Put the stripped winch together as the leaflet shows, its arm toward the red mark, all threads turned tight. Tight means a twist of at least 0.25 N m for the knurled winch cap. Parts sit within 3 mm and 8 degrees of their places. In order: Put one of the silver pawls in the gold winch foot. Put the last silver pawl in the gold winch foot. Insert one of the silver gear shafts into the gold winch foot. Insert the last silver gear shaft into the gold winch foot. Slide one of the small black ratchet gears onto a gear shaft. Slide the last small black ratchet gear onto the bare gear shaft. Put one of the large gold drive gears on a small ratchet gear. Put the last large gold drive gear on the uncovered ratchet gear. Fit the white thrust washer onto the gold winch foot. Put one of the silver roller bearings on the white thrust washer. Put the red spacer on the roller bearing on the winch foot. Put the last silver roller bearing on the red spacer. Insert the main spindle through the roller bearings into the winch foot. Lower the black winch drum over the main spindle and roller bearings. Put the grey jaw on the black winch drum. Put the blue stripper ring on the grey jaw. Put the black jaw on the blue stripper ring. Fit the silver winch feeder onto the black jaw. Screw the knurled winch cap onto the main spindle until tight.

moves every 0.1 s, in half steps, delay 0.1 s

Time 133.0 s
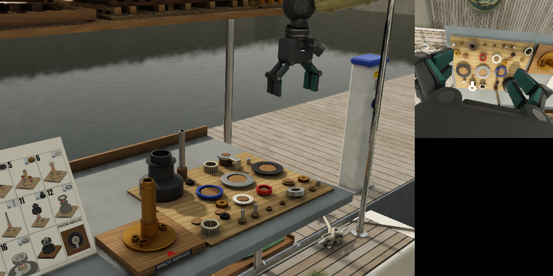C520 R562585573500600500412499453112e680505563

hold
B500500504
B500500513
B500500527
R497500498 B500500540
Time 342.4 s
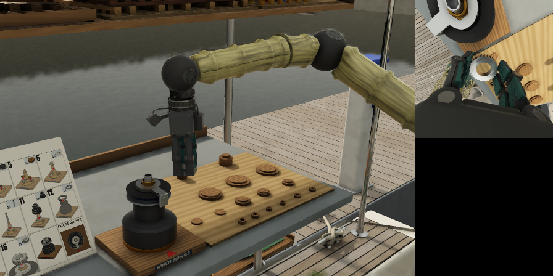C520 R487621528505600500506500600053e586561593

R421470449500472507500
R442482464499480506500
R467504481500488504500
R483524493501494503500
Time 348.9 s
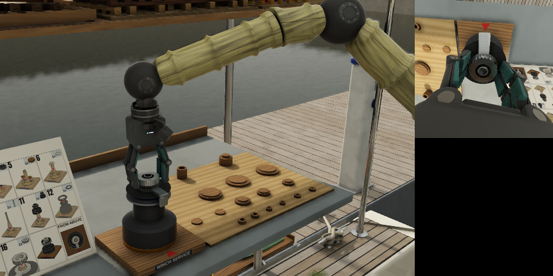C520 R468622515501600500416501446063e580534543

R499500497500386500500
R500500500500386500500
R500500500500386500500e492532549
R501498498498384499500
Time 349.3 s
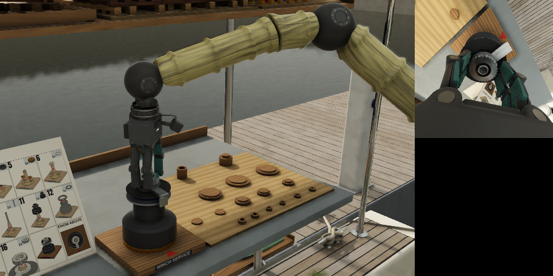C520 R468623516500600501487501401063e579539554

R500500500498386499500
R500500500500388500500e491534539
R501500498500390500500
R502500501500392500500
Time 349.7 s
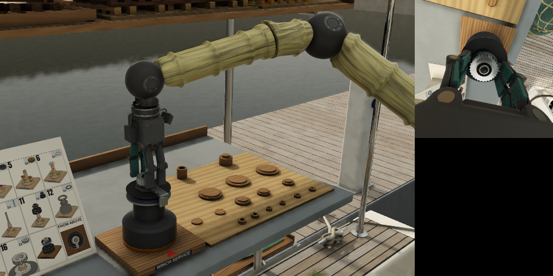C520 R468622515499600501566501425063e577547563

R500500500500392500500e491536532
R500500500500390500500
R499502502500390500500
R501500498500392500500e491534523
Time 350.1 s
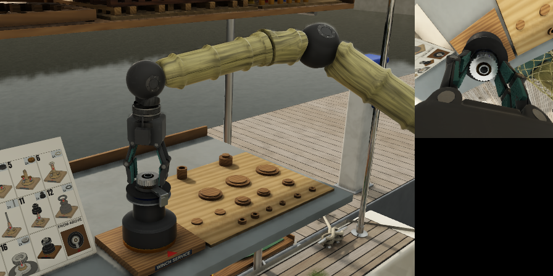C520 R468622516499600500600501497063e575554570

R501498498500394500500
R500500500500396500500e491534520
R500500500500396500500
R500500500500396500500e491532516
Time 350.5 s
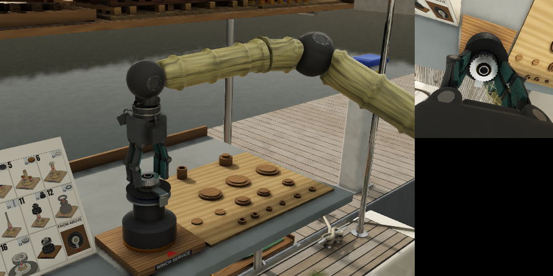C520 R468622516499600500572501570063e573561575

R500500500500396500500
R500500500501400498500
R500500500501414498500e493526508
R501500498500434500481
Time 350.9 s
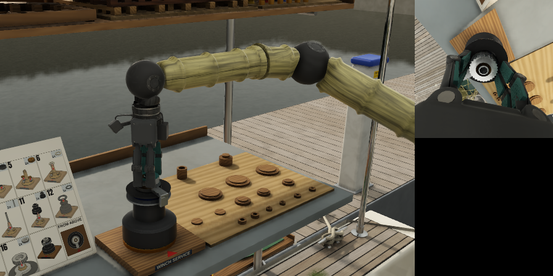C520 R468623516500600499503501600063e572567577

R500502500498466499500
R500498500500490500500
hold
R500498500500510500500
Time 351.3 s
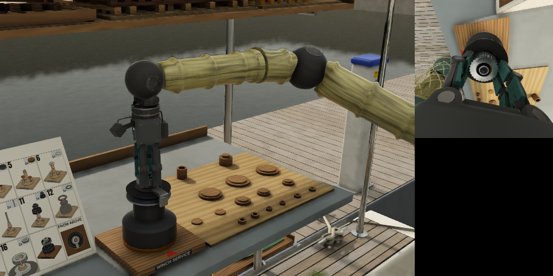C520 R468623515500600499472501596053e571570578

R500498500500536500500
R500498500500562500500e505486496
R500498500500586500500
R500498500500600500500e508474491
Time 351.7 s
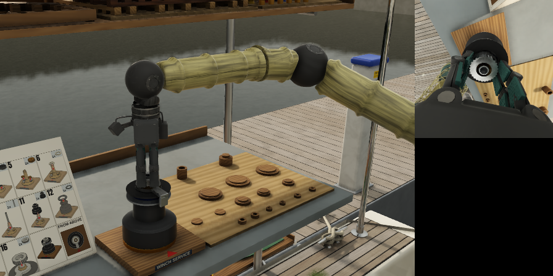C520 R468623515500600499496501600053e571568577

R500498500500604500500
R500498500500604500500e508470486
R500498500500604500500
R500498500502604501500e507470483
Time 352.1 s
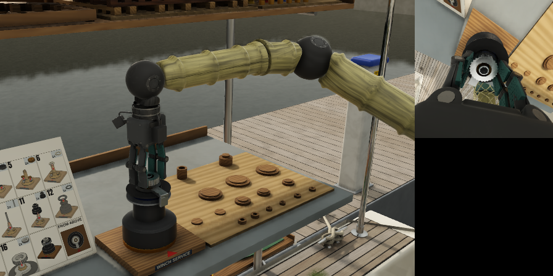C520 R468623516500600499566501575053e573562575

R500498500502606501500
R500498500500608500500e509468477
R500498500500608500500
R500498500502610501500e507466472
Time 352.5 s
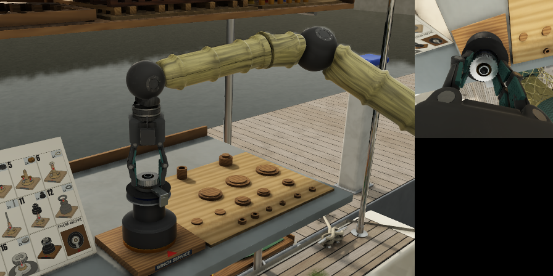C520 R468623516499600500600501505053e575555571

R500498500503610499500
R500498500501610498500
R500498500500610500500e506468466
R500498500500612500500
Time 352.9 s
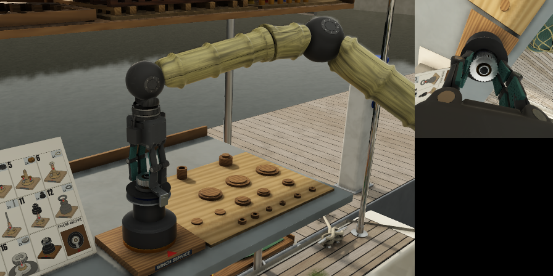C520 R468623516499600500571501430053e577547564

R500500500501614498500e507468460
R500500500501614498500
R500500500501614498500e508470454
R501500498503614499500
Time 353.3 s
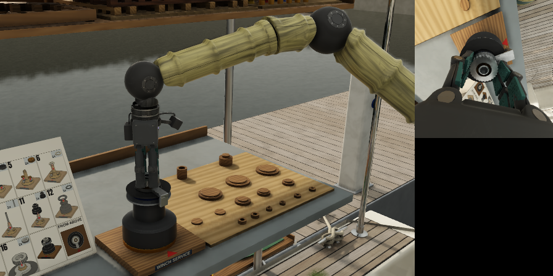C520 R468623516500600500495500400053e578541556

R501500498503616499500e508474451
R501500498503616499500
R501500498503614499500
R499500497503614499500e505478440
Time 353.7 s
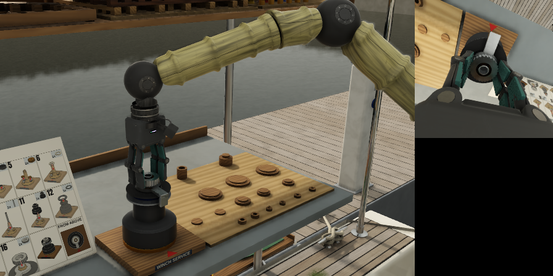C520 R468623516501600500421500439053e580535546

R499500497503614499500
R499500497501614498500
R499500497501608498500e503488439
R500500496502590497500
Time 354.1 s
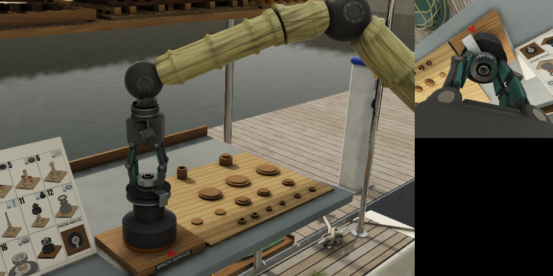C520 R468622516500600499402500520053e582530533

R499500497502564497500
R499500497501532498500
hold
hold
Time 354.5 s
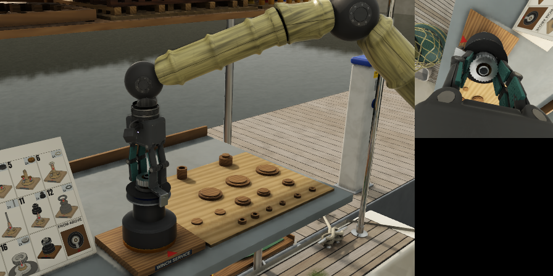C520 R468622516500600500423500564053e582528524

R499500497498498499510
R499500497498498499509
R500500500
hold
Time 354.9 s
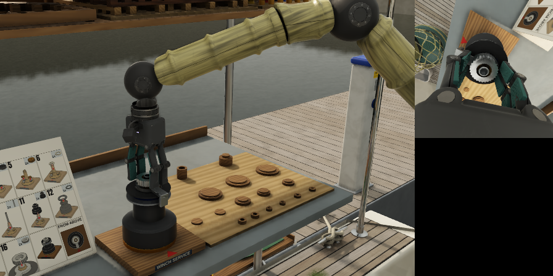C520 R468622515500600499423501564062e582529524

R502500501
R500500500500478500500
R500500500500448500500e497506533
R502500501500418500500
